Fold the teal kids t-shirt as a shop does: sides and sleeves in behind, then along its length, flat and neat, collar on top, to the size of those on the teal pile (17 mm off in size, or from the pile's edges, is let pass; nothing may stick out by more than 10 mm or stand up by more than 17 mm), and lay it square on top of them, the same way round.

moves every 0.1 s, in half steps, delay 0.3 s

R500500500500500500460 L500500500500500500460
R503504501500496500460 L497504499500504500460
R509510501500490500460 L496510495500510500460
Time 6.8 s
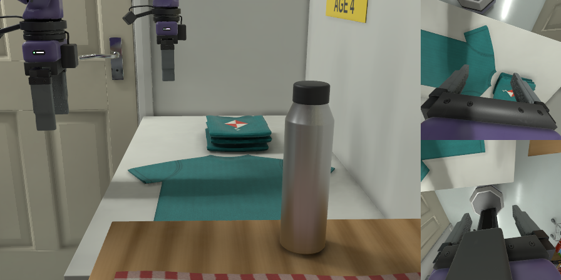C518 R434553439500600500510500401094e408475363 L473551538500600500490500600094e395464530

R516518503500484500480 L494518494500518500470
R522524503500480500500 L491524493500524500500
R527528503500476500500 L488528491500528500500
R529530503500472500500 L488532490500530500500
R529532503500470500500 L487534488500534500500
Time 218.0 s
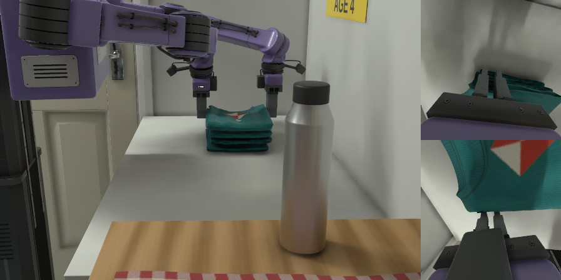C518 R492592600500597523501523403016e487523505 L545592601500600500500500400016e469521632

R509496501 L491494499
R509494501 L492494501
hold
hold
hold
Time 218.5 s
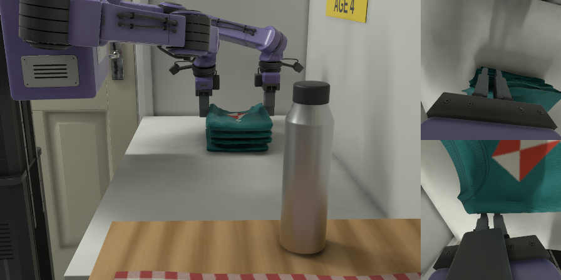C518 R494591600500597523501523403016e487523505 L543591601500600500500500400016e467521634

L499500498
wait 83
R496500499 L504498499500498500500
R491500499500502500500 L508498499
R487500498 L515498499
R485498499 L517498500e509508488
R483498500 L520496501
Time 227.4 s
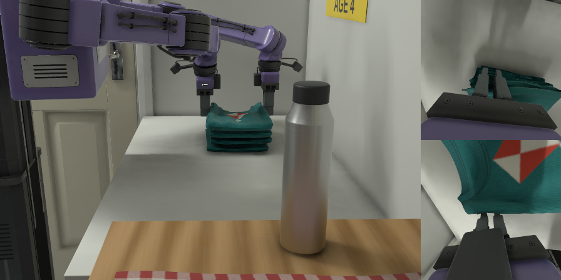C518 R494590600500597523501523403016e487522505 L543591601500600500500500400016e467520634

R478496499 L521496499
R476492498 L521492499
R473486497500500500514e504494494 L522486496500500500514
R473474490e510486486 L523474492
R476462481500500500525e516480479 L521462486500500500534
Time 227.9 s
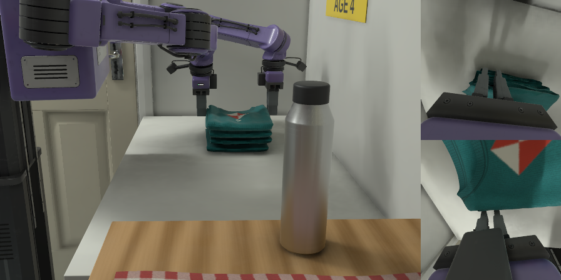C518 R491590600500597523500523403016e487522505 L546590601500600500501500400016e469521632

R480448469e524470466 L513448476
R485442459500500500525e528464458 L505440466502500499526
R491442450e529464451 L500438460
R494448447500500500515 L496444455500500500514
R498458452 L495458457e507484491
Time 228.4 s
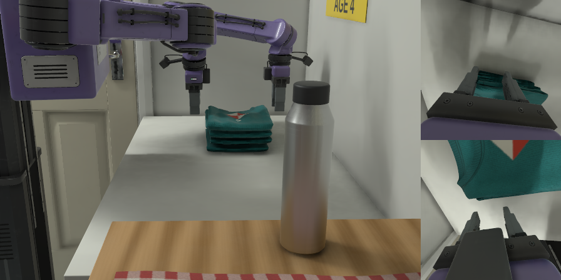C518 R487585598500597523500523403055e490518502 L550585599500600500501500400054e472519629

R498470460 L493470464e504492494
R499482475 L496482476
hold
hold
hold
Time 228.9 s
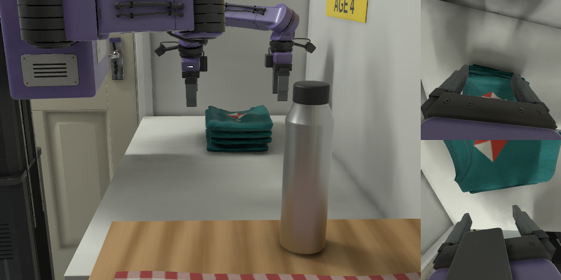C518 R485575588500597524500524403094e495512493 L550575591500600500501500400094e474514627

hold
R497500486498500501500 L498496494
R494498470496500499500 L496490489
R489496453494500500500 L495484480
R485494441494500500500 L494478477
R482496432492500501500e515484452 L492476473
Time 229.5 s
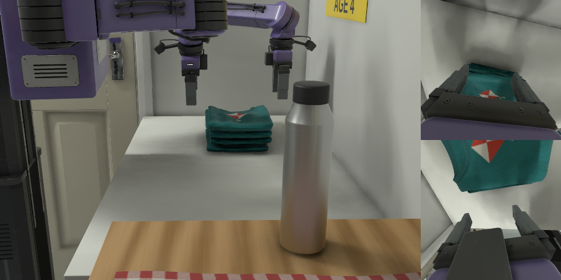C518 R485574587500597523500523403094e496511491 L549574590500600500501500400094e474514627

R482496426492500501500e514486450 L492474471
R481498422489498500500e512486451 L491472469
R479500418489498500500e511480447 L490470467
R478502414489498500500e509482448 L490468467
R478504410489500500500e508480444 L490466465
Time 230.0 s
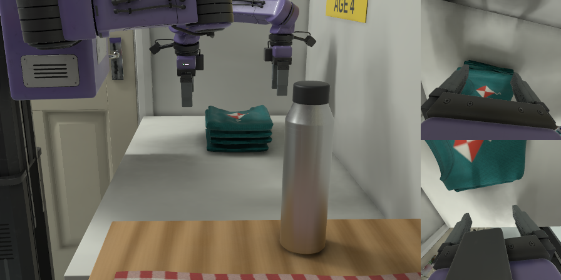C518 R482573576500598519500519402094e498508483 L548570585500600500501500400094e474512626

R478508410487500500500e507482442 L492468465
R478512410487500500500e505484443 L492468465
R478516410487500500500e503488444 L492468465500502500500
R477518413488500502500e501490449 L490468465
R478518416490500501500e500492447 L490470467
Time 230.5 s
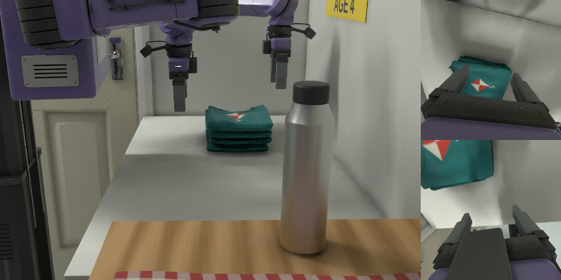C518 R478574559501599513501513401094e500504472 L546564579500600500501500400094e475508624

R480520420490500501500e498494454 L491470469
R482520426489500500500e499498456 L492474471
R483520430489500500500 L492476473
R485518440 L494478477
R487516447494500500500 L495480480
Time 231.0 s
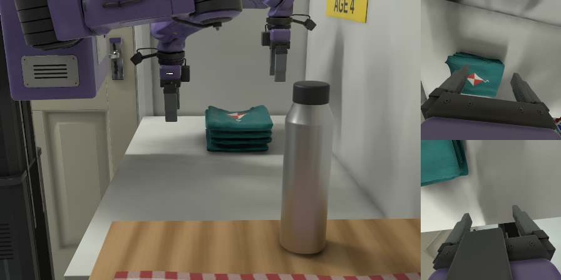C518 R474577542500600506501506400094e500502461 L545558572500600500500500400094e476505622

R492510465 L495488487
hold
hold
R498500501498500501500 L500498500
hold
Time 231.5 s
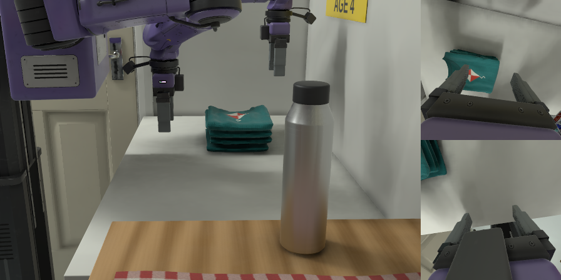C518 R471580530500600501501501400094e500502454 L543554568500600500500500400094e477503620

hold
R500500500
L500500500
hold
hold
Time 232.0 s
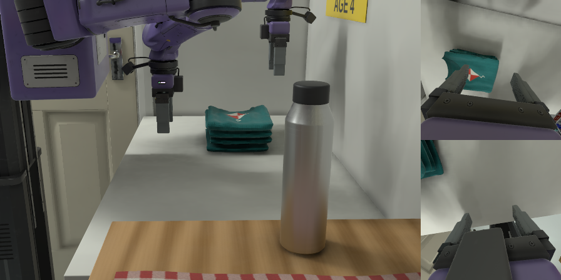C518 R471581529500600500501500400094e500502454 L543553567500600500500500400094e477502620

hold
hold
hold
hold
hold
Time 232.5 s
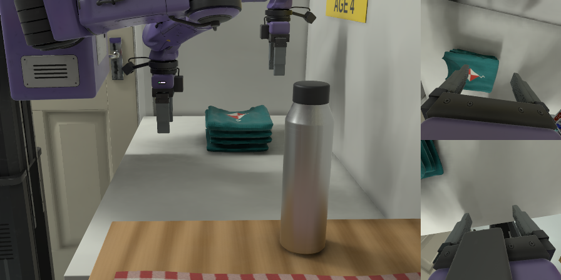C518 R471581529500600500501500400094e500502454 L543553567500600500500500400094e477502620

hold
hold
hold
hold
hold
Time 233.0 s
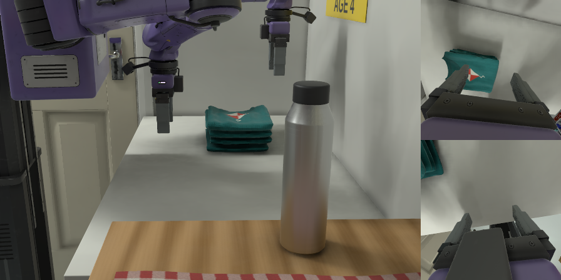C518 R471581529500600500501500400094e500502454 L543553567500600500500500400094e477502620

done
